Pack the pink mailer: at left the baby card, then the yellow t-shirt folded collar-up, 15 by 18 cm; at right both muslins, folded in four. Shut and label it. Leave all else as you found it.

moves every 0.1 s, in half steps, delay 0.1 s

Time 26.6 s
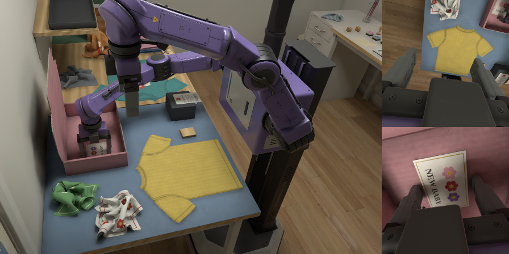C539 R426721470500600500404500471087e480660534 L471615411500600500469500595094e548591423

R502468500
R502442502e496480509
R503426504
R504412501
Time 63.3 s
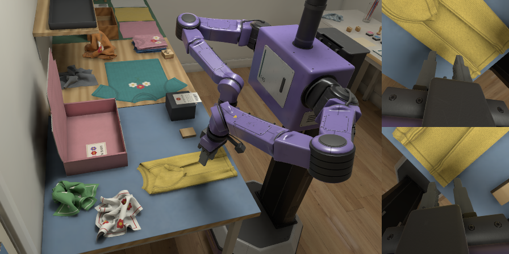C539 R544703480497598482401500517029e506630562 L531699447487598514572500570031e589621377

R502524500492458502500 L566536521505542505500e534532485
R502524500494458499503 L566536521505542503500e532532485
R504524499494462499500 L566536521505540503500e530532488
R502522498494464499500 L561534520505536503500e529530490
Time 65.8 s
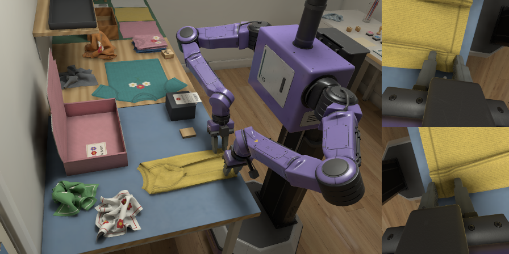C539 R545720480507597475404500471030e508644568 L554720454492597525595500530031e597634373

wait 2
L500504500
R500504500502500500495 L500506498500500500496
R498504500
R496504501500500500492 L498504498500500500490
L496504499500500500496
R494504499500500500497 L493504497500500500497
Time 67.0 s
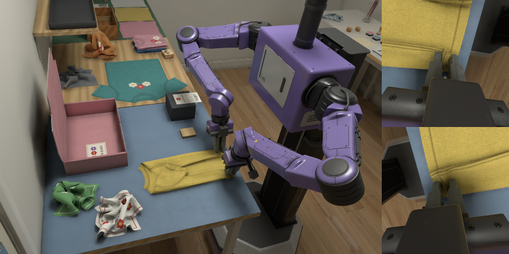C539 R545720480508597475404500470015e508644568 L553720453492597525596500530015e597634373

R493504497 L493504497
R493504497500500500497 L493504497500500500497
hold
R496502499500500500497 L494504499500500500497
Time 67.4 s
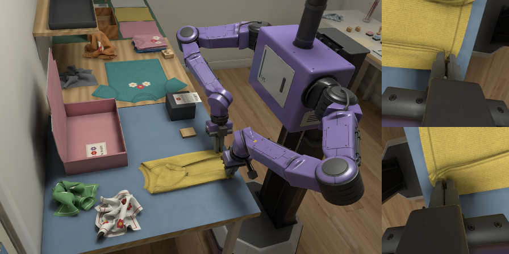C539 R544720480508597475405500470006e508644568 L552720453492597525596500530008e596634374

R493502497 L494504499
L494504499
R493502497 L493504497
hold
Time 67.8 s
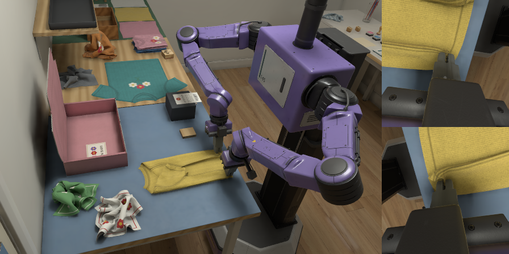C539 R543720480508597476405500470002e508644568 L552720453492597525596500530003e596633374

R496504499500500500490
hold
hold
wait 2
R500500500500502498500 L500500500502500498500
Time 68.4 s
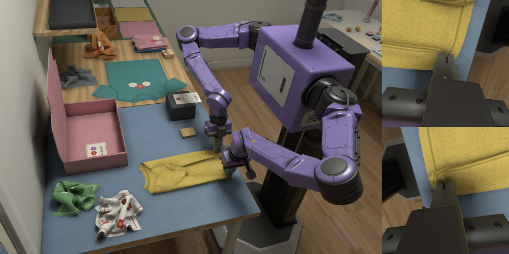C539 R543720480508597475405500470002e508644568 L551720453492597525596500530003e596633374

R502496502501502496500 L502496502503500495500
R507490503502500491500 L507490503503500493500
R511484504504500489500 L511486506504500491500
R515482503504500489500 L514484507504500489500
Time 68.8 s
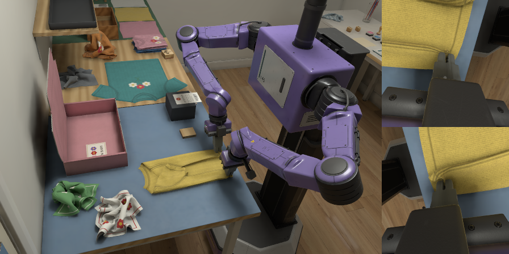C539 R544718480511597476404504471002e508643568 L552718453496596526595496530003e596633374

R517484505504500489500e501502504 L516484507504500489500
R520486506504500489500e501502504 L517486505502500489500
R520488506502500489500 L520488506502500491500
R520490506502500491500 L520490506502500491500
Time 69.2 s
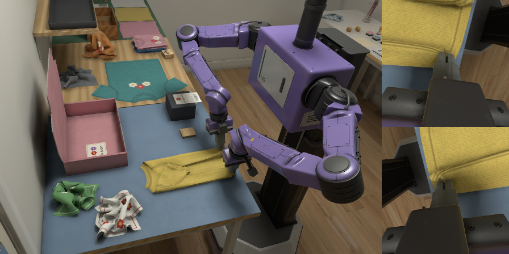C539 R547716481518596478405511471002e508643569 L555716454502596528595490530003e596631373

R518488507502500491500 L518488507502500491500
R509482502503500493500 L509482502502500491500
R500472498503500493500 L500474498502500491500e506494499
R487462495503500493500 L487462495503500493500
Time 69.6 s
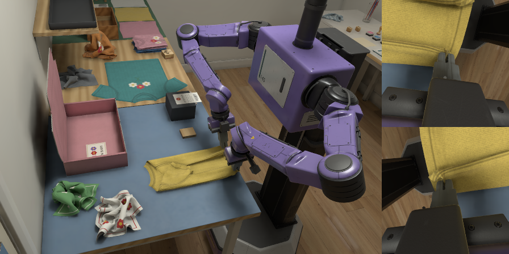C539 R549713482522595480405516471002e508641569 L557713455507595529594484529003e597630373

R480454490503500493500 L480454490503500493500
R473450489503500493500e498478500 L473450489
R469452488501500494500 L469452488501500494500
R465454487501500494500 L465454487501500494500
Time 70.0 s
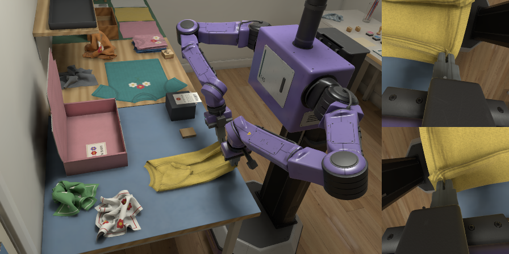C539 R545704480526595481406520471002e507637570 L553704453510595531594481529003e597627373

R460458484501500494500 L462458485503500493500
R458462482 L458462484
R455464481501500496500 L453464481501500496500
R453470481503500495500e498490490 L451470481501500496500
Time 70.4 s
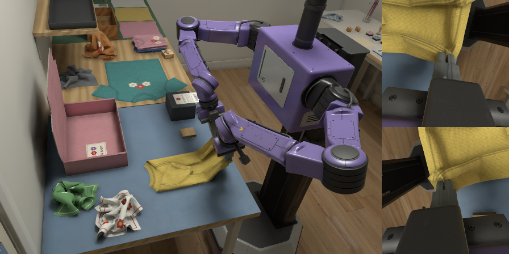C539 R537697477529594482407523471002e507633569 L546697450513594532593477529003e595623374

R449476482e499500486 L449476480501500496500
R443484479501500496500e499502484 L445484479501500496500e473498510
R438488478501500496500e498500482 L438488476501500496500
R436492474e498498480 L436492476501500496500
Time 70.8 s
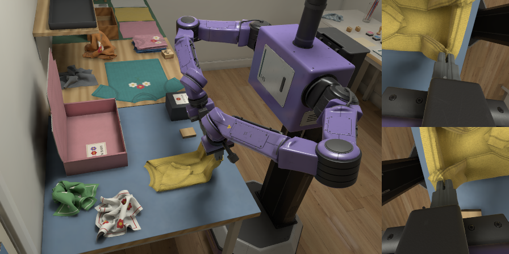C539 R527693473531593483408526472002e507633566 L536693446516593532592474529003e590622376

R436492474502500498500e499502474 L436492476
R445496479500500498500 L447494478502500498500
R460496486500500498500 L460496484
R478498492 L478498492
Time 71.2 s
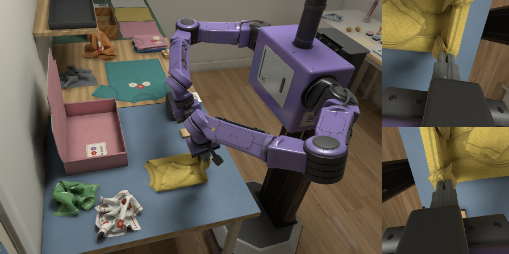C539 R517692469533593483408528472002e506633562 L526692443518593533592472528003e584622379

R491498498
hold
L500500500
hold
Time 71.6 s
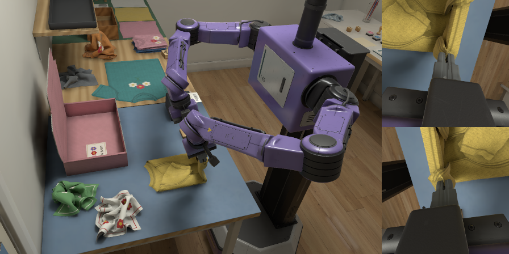C539 R516692469533593483408527472002e506633562 L525692442517593533592473529003e583622379

hold
R491504498 L491504498
R480506494502500498500 L480506494
R463512487 L463512489500500498500
R450516484 L450516484
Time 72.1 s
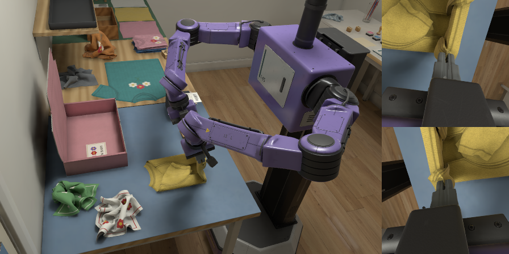C539 R513693468534593484408528472002e506633560 L522693441518593533592472529003e581622381

R441522481500500498500 L441520481502500498500
R441522481e504522469 L439522482502500498500
R443524481 L443524483e459522527
R448526484 L448526484e462524526
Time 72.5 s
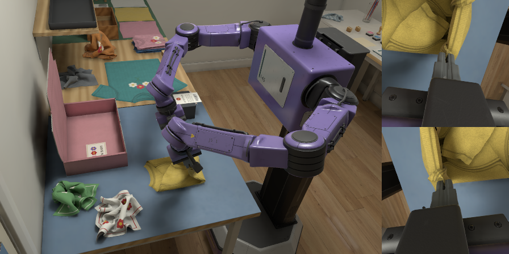C539 R503697465535592484409530471002e507637554 L511697438520592534591470528003e574624385

R452530485 L452528483e470526522
R454530485 L454530483
R456532486 L456532486
R458534486 L459534488
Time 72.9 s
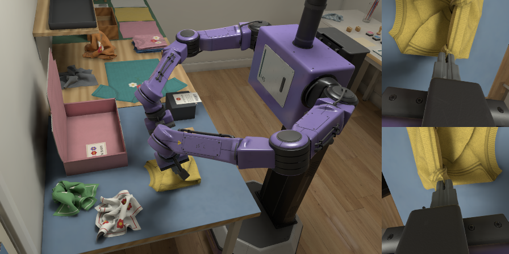C539 R494702462535592484409530471002e508640548 L502702435520592534591470528003e568629390

R461534488 L461534490
R465534489 L465536489
R469536490 L469536490
R472538491 L472536491
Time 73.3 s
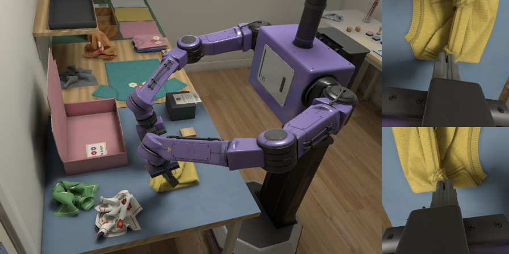C539 R488709460535592484409530472002e510643541 L496709433520592534591470528003e563633395

R476532493 L476532493
R483524495 L483524495
R491514498 L491514496
hold
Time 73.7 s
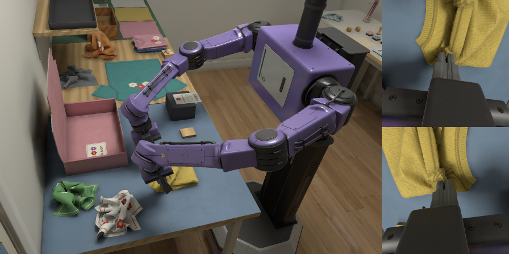C539 R484713459535592483409529472002e512645535 L492714432519592534591470528003e560636399

hold
hold
L500500500
hold
R498500500500500502510 L498500500498500502505
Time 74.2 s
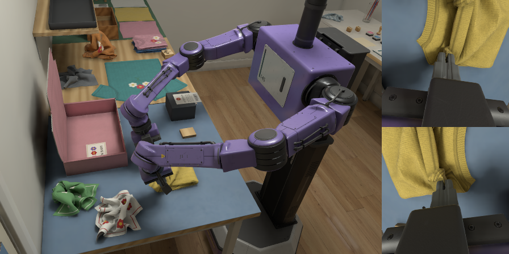C539 R484714459535592483409529472002e512645535 L492714432519592534591471528003e560636399

R498502498499500504506 L498502500497500505500
R496504499498500509500 L496504499498500509507
R496504499498500509506 L496504499498500509500
R494504499498500511512 L494504499498500511506
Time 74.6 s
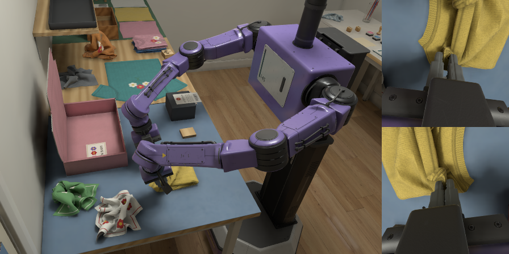C539 R483714459531594483408525471012e512645537 L492714432515593532592475529012e561636398

R495504497496500509500 L494504501496500511500
R496504499498500509500 Le508504490
hold
L498500500500500502500
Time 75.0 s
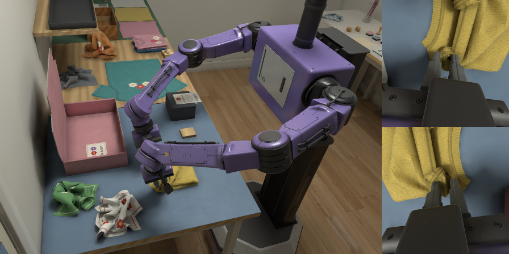C539 R482715459526595481406520471018e511645539 L491715432511595531593480529018e562636396

hold
hold
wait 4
R496500499497500505500 L498500498497500505500
R491500498496500511500 L491500498496500509500
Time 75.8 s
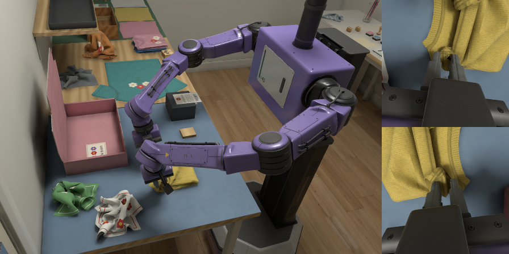C539 R482715459525595481406519471018e511645539 L491715432510595531594481529018e562636396

R485502495495500515500 L485502495495500515500
R480502494494500520500 L480502492494500520500
R476502493494500520500 L478502492494500520500
R474502493494500520500e496500511 L476502493494500520500
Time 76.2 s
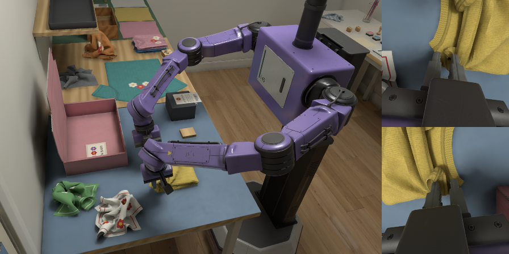C539 R479715458515596478405508471018e510644542 L487715431500596527595492530018e564635394

R474502491493500518500e500504508 L474502493493500518500
R472502491493500518500e499504506 L471502490493500518500
R472500491495500517500 L471502490495500517500
R474500491495500515500 L474502491495500515500
